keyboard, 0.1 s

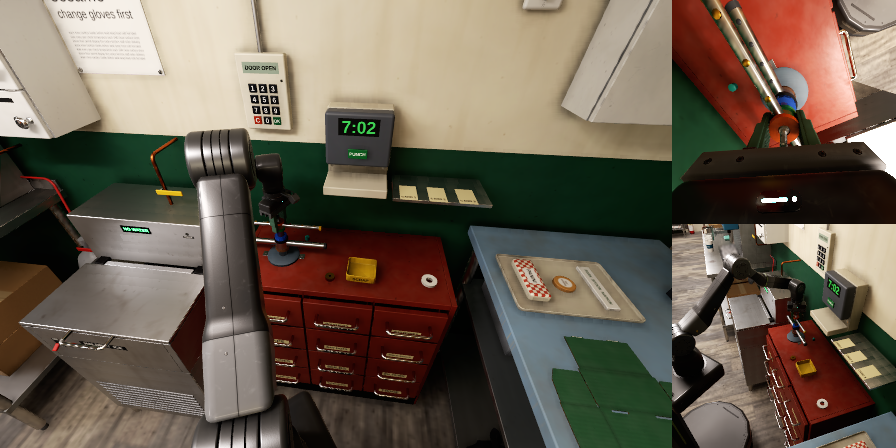R -196 613 773, 0 100 0, -49 0 -87, 35. Base. Camera 756, 0 62 79, 100 0 0

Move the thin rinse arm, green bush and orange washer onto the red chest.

> x10
